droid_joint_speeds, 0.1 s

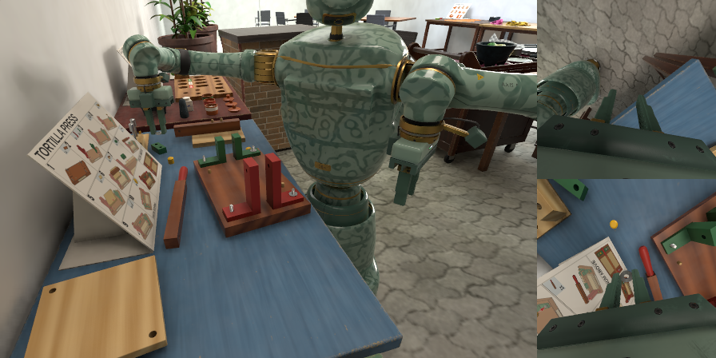R joints 109 71 -79 106 -129 127 135, 489 -382 154, 2 2 -100, -58 82 0, 20. L joints 118 68 -91 122 141 -120 0, 442 304 143, 0 0 -100, 99 -11 0, 36. Torso joints 201. Base. Camera 1004 378 483, -70 -50 -51, -57 82 -3

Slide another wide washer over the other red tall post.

[-0.09, -0.64, 0.05, 0.01, 0.15, -0.10, -0.63, 0.84, -0.01, -0.02, 0.00, -0.02, -0.01, 0.00, -0.01, 0.67, 0.001, 0.000, 0.000, 0.00]
